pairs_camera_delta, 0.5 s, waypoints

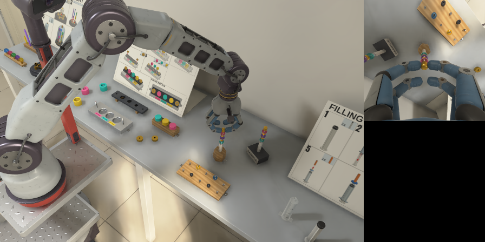R 141 25 1054, -2 71 71, -100 4 -7, 10, tips 18 -12 131, 18 13 131, -18 13 130, -18 -12 130. Camera 1697, 2 -71 -71

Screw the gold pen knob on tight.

position x=+9 y=+2 z=-1 rotation rx=-0.6 ry=+20.5 rz=+20.4 grip=-10 thumb thumb_x=+0 thumb_y=+14 thumb_z=-10 index index_x=+0 index_y=-22 index_z=-15 middle middle_x=+0 middle_y=-20 middle_z=-13 ring ring_x=+0 ring_y=+20 ring_z=-13
